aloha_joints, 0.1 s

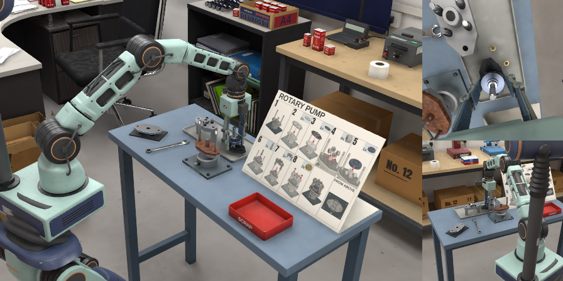R joints 21 48 -1 66 1 66 -97, 614 -221 39, 0 1 -100, 97 -25 0, 58. Torso joints 285. Base. Camera -782 -1147 981, 70 52 -49, 60 -80 2
[0.358, 0.843, -0.014, 1.157, 0.021, 1.144, -1.695, 0.42, 0.285, 0.000, 0.000, 0.000]

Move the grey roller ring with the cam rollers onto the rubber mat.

[0.359, 0.852, -0.013, 1.170, 0.020, 1.119, -1.694, 0.33, 0.286, 0.000, 0.000, 0.000]
